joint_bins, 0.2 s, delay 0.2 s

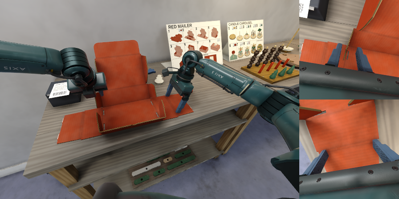R joints 65 47 -58 85 -95 93 -58, 516 -254 17, 0 27 -96, 100 1 0, 110. L joints 119 20 -122 98 -99 58 -98, 559 73 100, 54 0 -84, 0 -100 0, 35. Torso joints 271. Base. Camera 108 -22 409, 74 -21 -64, -28 -96 0

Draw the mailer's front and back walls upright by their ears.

128 128 128 128 128 128 128 255 126 127 127 126 127 127 128 81 128 128 128 128
